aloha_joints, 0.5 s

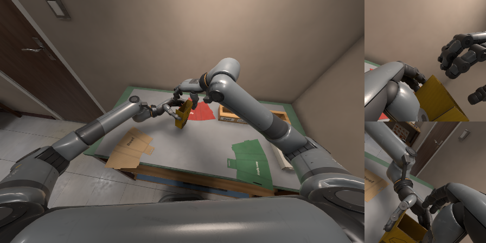R joints 33 43 -31 128 55 -73 10, 514 -33 240, 9 12 -99, 57 81 14, 71, tips 17 3 124, 28 90 125, 6 91 125, -16 90 121. L joints 34 46 -46 93 141 -34 -4, 533 -25 165, -39 -91 -14, -92 40 -4, 82, tips 17 9 123, 28 -93 125, 6 -86 125, -16 -83 121. Torso joints 666. Base. Camera 123 -3 631, 59 -2 -81, -4 -100 0
[0.586, 0.798, -0.794, 1.632, 2.466, -0.593, -0.077, 0.86, 0.017, 0.009, 0.123, 0.028, -0.093, 0.125, 0.006, -0.086, 0.125, -0.016, -0.083, 0.121, 0.571, 0.753, -0.546, 2.235, 0.968, -1.271, 0.172, 0.74, 0.017, 0.003, 0.124, 0.028, 0.090, 0.125, 0.006, 0.091, 0.125, -0.016, 0.090, 0.121, 0.666, 0.000, 0.000, 0.000]

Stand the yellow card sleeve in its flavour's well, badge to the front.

[0.585, 0.799, -0.794, 1.632, 2.466, -0.594, -0.078, 0.70, 0.017, 0.002, 0.124, 0.029, -0.092, 0.125, 0.006, -0.077, 0.124, -0.016, -0.083, 0.121, 0.548, 0.714, -0.595, 2.115, 1.007, -1.228, 0.126, 0.55, 0.017, 0.011, 0.124, 0.027, 0.080, 0.125, 0.006, 0.080, 0.125, -0.016, 0.082, 0.121, 0.666, 0.000, 0.000, 0.000]
